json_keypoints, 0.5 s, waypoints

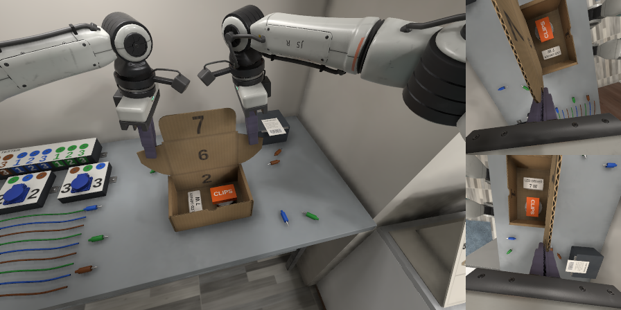R 569 -60 175, 1 -13 -99, 99 15 -1, 2. L 524 193 174, -1 12 -99, -100 -4 1, 2. Base. Camera 151 -1 545, 70 -1 -72, -2 -100 0
{"right": {"points": [567.5, -44.5, 294.0, 557.9, -61.3, 175.1, 579.5, -58.0, 174.9]}, "left": {"points": [525.4, 179.1, 293.0, 512.9, 193.1, 173.9, 534.8, 193.9, 173.7]}, "base": [0.0, 0.0, 0.000]}

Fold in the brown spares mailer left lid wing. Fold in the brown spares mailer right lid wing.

{"right": {"points": [527.9, -47.2, 291.6, 525.2, -53.1, 171.3, 543.8, -62.6, 173.2]}, "left": {"points": [486.0, 168.2, 290.9, 481.8, 174.4, 170.7, 496.5, 188.1, 172.6]}, "base": [0.2, 0.1, 0.000]}
